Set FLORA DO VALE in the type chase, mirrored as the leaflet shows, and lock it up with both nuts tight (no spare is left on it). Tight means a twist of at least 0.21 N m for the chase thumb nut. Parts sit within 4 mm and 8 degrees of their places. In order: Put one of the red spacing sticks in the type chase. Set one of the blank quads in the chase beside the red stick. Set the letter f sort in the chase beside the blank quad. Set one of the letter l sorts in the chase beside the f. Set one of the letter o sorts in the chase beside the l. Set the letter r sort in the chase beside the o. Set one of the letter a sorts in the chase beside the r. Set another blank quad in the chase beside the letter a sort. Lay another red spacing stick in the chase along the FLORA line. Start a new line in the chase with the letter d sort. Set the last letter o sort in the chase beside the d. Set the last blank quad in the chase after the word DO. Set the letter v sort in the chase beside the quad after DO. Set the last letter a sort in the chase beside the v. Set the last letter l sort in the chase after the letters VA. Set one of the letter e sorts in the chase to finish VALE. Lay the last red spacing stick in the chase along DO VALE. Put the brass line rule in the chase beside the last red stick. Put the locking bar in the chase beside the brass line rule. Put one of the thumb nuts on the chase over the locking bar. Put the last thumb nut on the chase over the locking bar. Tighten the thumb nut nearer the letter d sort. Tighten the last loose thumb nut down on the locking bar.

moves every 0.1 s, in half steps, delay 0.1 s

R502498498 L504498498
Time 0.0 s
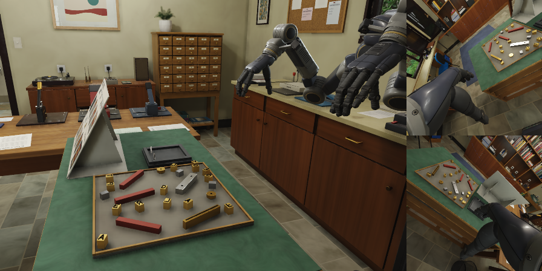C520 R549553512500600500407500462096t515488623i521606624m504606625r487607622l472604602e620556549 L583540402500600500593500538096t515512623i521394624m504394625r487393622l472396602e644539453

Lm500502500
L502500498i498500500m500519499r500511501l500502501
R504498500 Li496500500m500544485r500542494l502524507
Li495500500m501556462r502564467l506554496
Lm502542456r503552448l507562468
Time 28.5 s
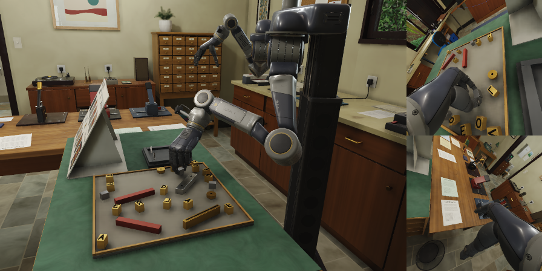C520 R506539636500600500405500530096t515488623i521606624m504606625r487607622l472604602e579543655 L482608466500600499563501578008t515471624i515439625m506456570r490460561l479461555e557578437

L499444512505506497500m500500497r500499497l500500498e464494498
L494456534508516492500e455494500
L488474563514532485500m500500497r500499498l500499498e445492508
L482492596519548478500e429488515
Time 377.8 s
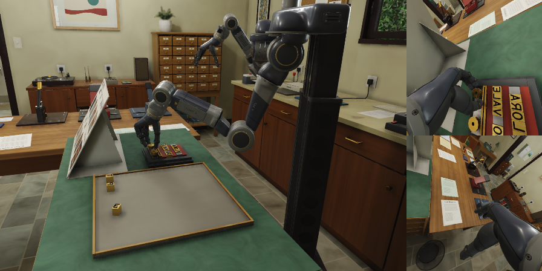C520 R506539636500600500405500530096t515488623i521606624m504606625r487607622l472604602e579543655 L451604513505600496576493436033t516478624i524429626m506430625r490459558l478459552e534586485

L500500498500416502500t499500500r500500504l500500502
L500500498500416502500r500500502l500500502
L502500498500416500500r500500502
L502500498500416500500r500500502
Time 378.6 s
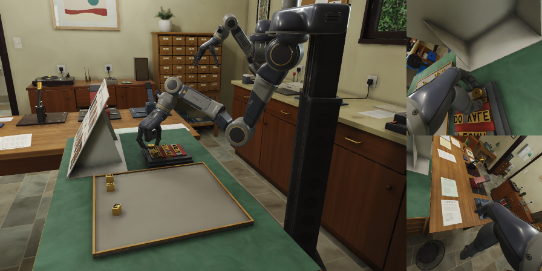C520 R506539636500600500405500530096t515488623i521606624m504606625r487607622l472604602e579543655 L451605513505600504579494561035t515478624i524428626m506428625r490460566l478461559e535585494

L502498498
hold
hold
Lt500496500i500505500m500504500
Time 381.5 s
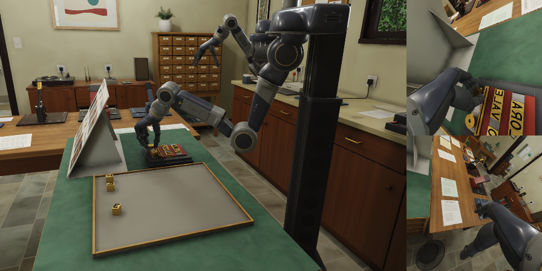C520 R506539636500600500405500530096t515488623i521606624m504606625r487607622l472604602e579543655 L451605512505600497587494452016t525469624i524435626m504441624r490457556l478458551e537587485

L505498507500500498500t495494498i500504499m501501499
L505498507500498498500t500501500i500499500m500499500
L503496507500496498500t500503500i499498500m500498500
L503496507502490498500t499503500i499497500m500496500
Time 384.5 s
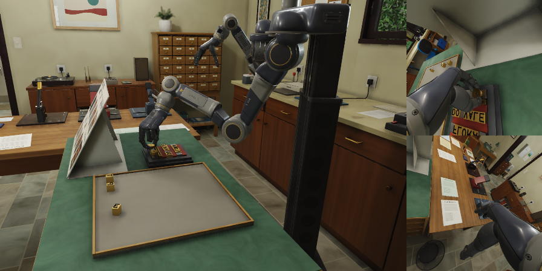C520 R506539636500600500405500530096t515488623i521606624m504606625r487607622l472604602e579543655 L451605513504600504569494572018t516471624i524438626m506436625r490460564l479461557e532583497

L502500498500546500500
L502500498500552500500t501472489r500500497
L502500500500554500500t499472489m500512495r500500497l500500498
L502498500500552500500t496472489i498517494l500500498
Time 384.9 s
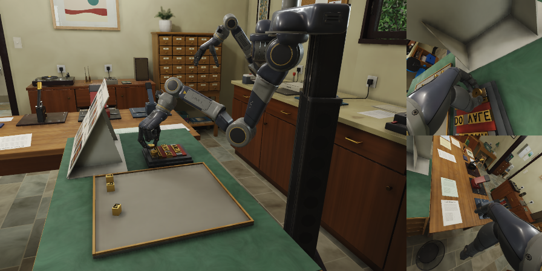C520 R506539636500600500405500530096t515488623i521606624m504606625r487607622l472604602e579543655 L451605512506600503588494547017t520470624i523437626m505438624r490460561l479460554e536585493

L502498500502552500500t493473490r500499497
L502498500502554500500
L502498502500554500500t489474490m501509496r500499498l500499499
L502498500500552500500t487475490i498518493r500499498
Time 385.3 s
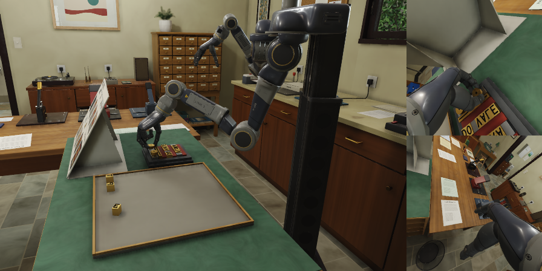C520 R506539636500600500405500530096t515488623i521606624m504606625r487607622l472604602e579543655 L451605513507600501599493510015t525468624i524436626m505439624r490459558l479460552e539587489

L502498498502542500500
Lt486477490i498512495m501514493r500499499l500499499
Lt497475490i498510497m500515494r499499499
hold
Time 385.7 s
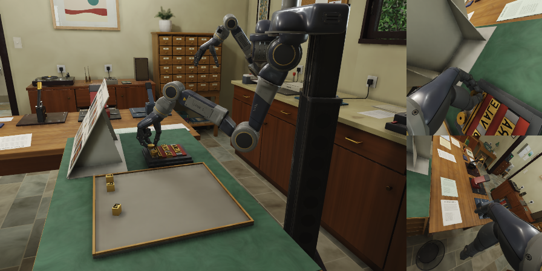C520 R506539637500600500405500531096t515488623i521606624m504606625r487607622l472604602e579543655 L451605515507600499598494481009t522465623i524446623m506436625r490458556l478459551e539587487

hold
L502502484t496487494i498505498m499513494r500500501l500500501
L502504484498498500500t493501500i499496500m500504497r501502503l501501503
Lt490518503i501486501m500494499r500502506l501502507
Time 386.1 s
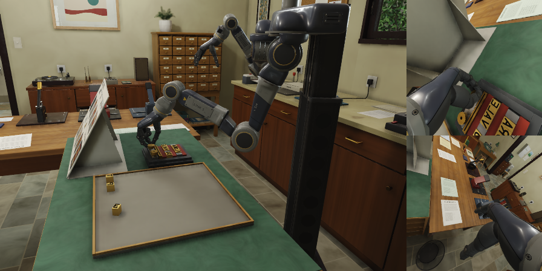C520 R506539636500600500405500530096t515488623i521606624m504606625r487607622l472604602e579543655 L451604514506600500598494480001t525457621i524445624m506436626r490457556l478458551e539587487

L502502484t490523503i502482501m500490499r500502509l500502504
L501502486t489526503i501482501m500490500l500501502
L502502490t490520501i499491500m500494500l500500502
L502484498t498506500i498498500m500499500
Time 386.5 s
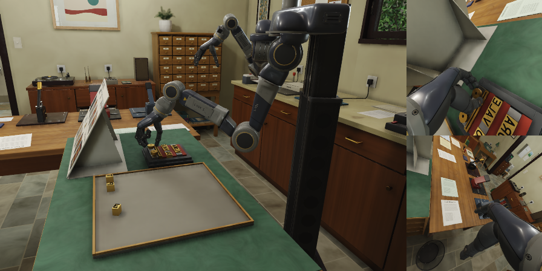C520 R506539636500600500405500530096t515488623i521606624m504606625r487607622l472604602e578543655 L451605513506600499598494481035t516477624i525428625m506427625r490460564l478461556e539587487

L507466497500498500500t501499500i499501500
L524450483500492502500t502496500l500500502
L547440465500484502500
L575440449501476504500l501500501
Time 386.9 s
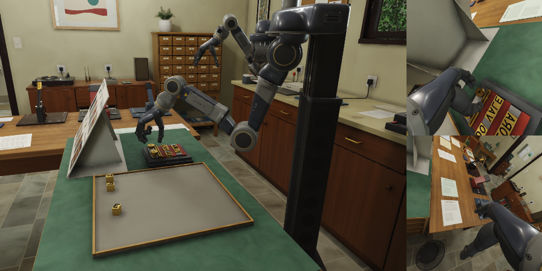C520 R506539636500600500405500530096t515488623i521606624m504606625r487607622l472604602e579543655 L453598511506600499599494484042t515483624i524425625m506426625r490460566l478460558e538587487

L595444435501472504500t500499500
L602444429499468504500
L597446432499468504500
L580458446500476502500
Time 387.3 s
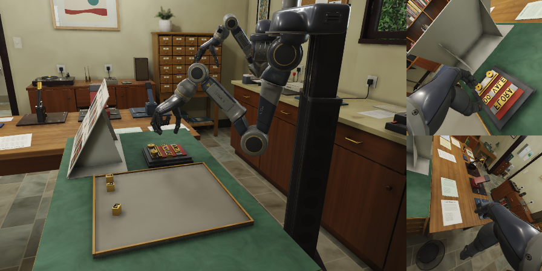C520 R506539636500600500405500530096t515488623i521606624m504606625r487607622l472604602e579543655 L472585499502600500600498504040t515481624i524425625m506426625r490460566l479460559e548590485

L556470461500482500500
L530484478
L512496490498496498500
hold
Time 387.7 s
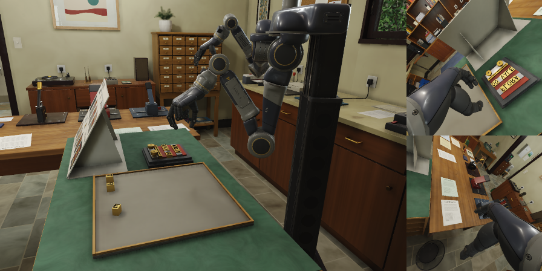C520 R506539636500600500405500530096t515488623i521606624m504606625r487607622l472604602e578543655 L484578490500600501598500518040t515481624i524425625m506426625r490460566l479460559e552591483

L502498498500500500500
hold
hold
L501500496
hold
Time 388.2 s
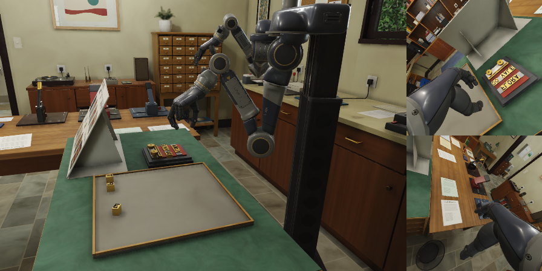C520 R506539636500600500405500530096t515488623i521606624m504606625r487607622l472604602e578543655 L485578490500600500598500518040t515481624i524425625m506426625r490460566l479460559e551591483

hold
hold
hold
hold
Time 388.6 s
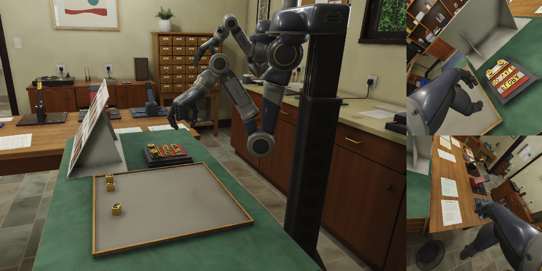C520 R506539636500600500405500530096t515488623i521606624m504606625r487607622l472604602e578543655 L484578490500600500598500518040t515481624i524425625m506426625r490460566l479460559e551591483

hold
hold
hold
hold
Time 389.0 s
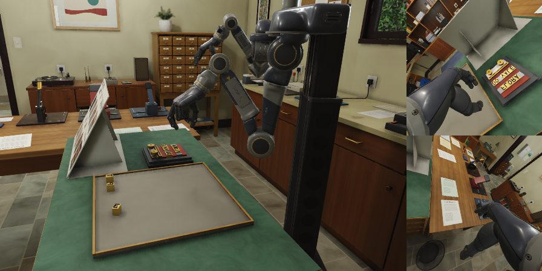C520 R506539636500600500405500530096t515488623i521606624m504606625r487607622l472604602e578543655 L484578490500600500598500518040t515481624i524425625m506426625r490460566l479460559e551591483

done
